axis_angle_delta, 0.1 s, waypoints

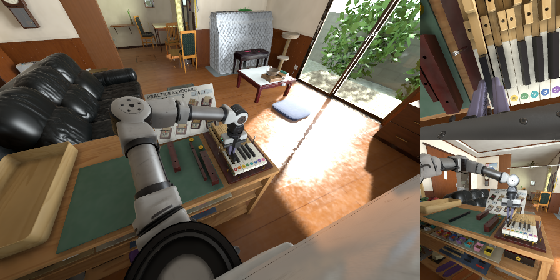R 624 -294 110, 0 0 -100, -2 -100 0, 10. Base. Camera 245 -29 661, 65 -25 -72, -37 -93 0

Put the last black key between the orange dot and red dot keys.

position: 0.0 0.0 0.0; rotation: 0.18 -0.91 -0.37 0.2; gripper: 0.0
base: 0.0 0.0 0.0
